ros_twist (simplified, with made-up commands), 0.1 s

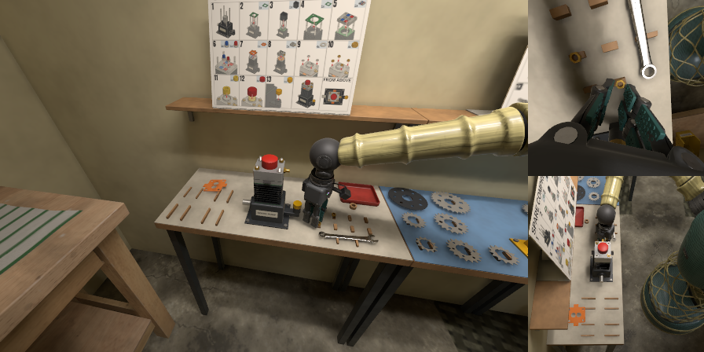R 600 -150 26, 0 0 -100, -76 65 0, 21. Camera 138 1 508, 82 2 -57, 2 -100 0

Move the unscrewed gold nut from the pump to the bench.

twist: {linear: {x: -0.019, y: -0.001, z: 0.110}, angular: {x: -0.02, y: 0.00, z: -0.10}}
gripper: {position: 0.024}
